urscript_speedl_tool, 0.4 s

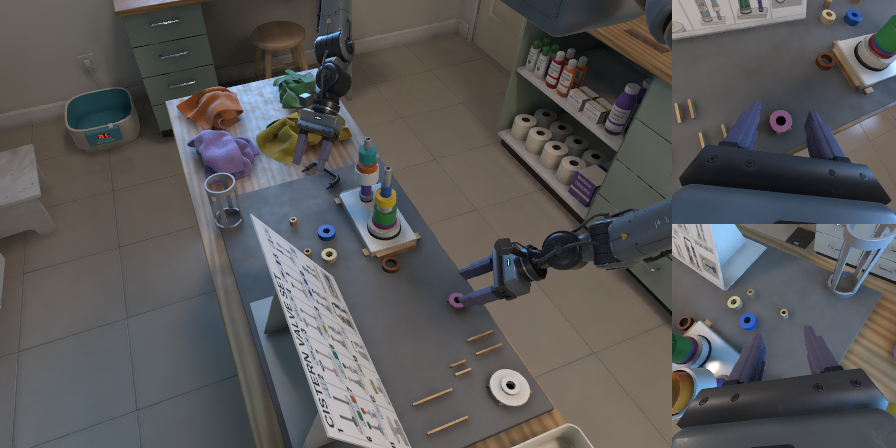R -86 786 941, -31 68 -66, -91 0 42, 53. L 249 842 606, -72 68 12, 17 0 99, 60. Base. Camera 1697, -2 73 68, 100 2 0

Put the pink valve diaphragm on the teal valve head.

speedl(in_tool([0.000, 0.000, 0.000, 0.00, 0.00, 0.00]), a=5) # right
rq_move(112) # right
speedl(in_tool([-0.030, -0.002, 0.053, 0.00, 0.00, 0.00]), a=5) # left
rq_move(92) # left
set_base([0.000, 0.000, 0.000])
